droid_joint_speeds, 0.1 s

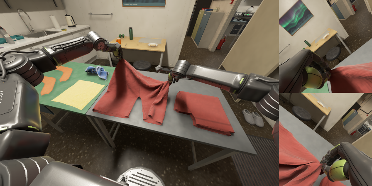R joints 98 19 -101 80 -126 63 -106, 648 -46 947, 18 0 -98, 98 1 18, 0, tips 15 49 121, 23 57 125, 4 57 126, -12 51 122, -28 53 110. L joints 108 51 -102 76 75 -41 30, 688 321 1054, 34 -3 -94, -94 8 -34, 0, tips 18 -47 121, 23 -59 126, 3 -51 123, -12 -50 122, -28 -52 109. Torso joints 358. Base. Head 15 44. Camera 104 23 1331, 70 19 -69, 26 -97 0

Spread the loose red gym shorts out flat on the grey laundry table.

[-0.01, 0.01, -0.01, -0.01, -0.01, -0.02, -0.01, 1.00, 0.000, 0.000, 0.000, 0.000, 0.000, 0.000, 0.000, 0.000, 0.000, 0.000, 0.000, 0.000, 0.000, 0.000, 0.000, -0.07, 0.01, 0.00, 0.01, -0.12, 0.14, 0.10, 1.00, 0.000, 0.000, 0.000, 0.000, 0.000, 0.000, 0.000, 0.000, 0.000, 0.000, 0.000, 0.000, 0.000, 0.000, 0.000, 0.000, 0.000, 0.000, 0.00, 0.00, 0.00]
